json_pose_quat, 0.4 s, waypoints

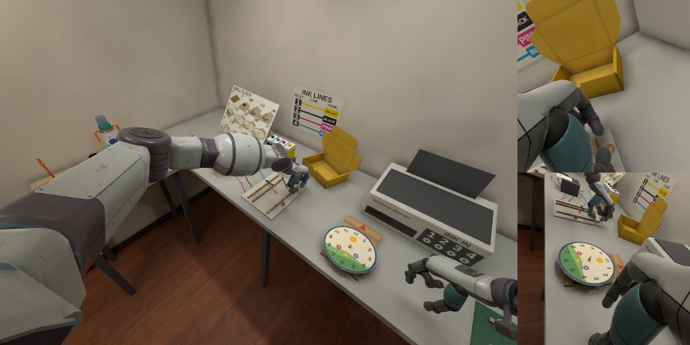R 514 -287 109, -6 11 -99, 82 57 1, 27, tips 22 25 153, 22 90 155, 9 54 93. L 843 126 28, -5 -10 -99, -93 37 1, 10, tips 24 -37 133, 26 -79 135, 9 -54 93. Base. Camera 150 33 718, 69 29 -66, 39 -92 0
{"right": {"position": [0.514, -0.287, 0.109], "rotation": [0.054, -0.462, -0.884, -0.034], "gripper": 0.027, "thumb": [0.022, 0.025, 0.153], "index": [0.022, 0.090, 0.155], "middle": [0.009, 0.054, 0.093]}, "left": {"position": [0.843, 0.126, 0.028], "rotation": [0.049, 0.559, -0.827, 0.029], "gripper": 0.010, "thumb": [0.024, -0.037, 0.133], "index": [0.026, -0.079, 0.135], "middle": [0.009, -0.054, 0.093]}, "base": [0.000, 0.000, 0.000]}

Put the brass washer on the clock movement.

{"left": {"position": [0.842, 0.124, 0.004], "rotation": [0.048, 0.560, -0.827, 0.029], "middle": [0.009, -0.055, 0.093]}}
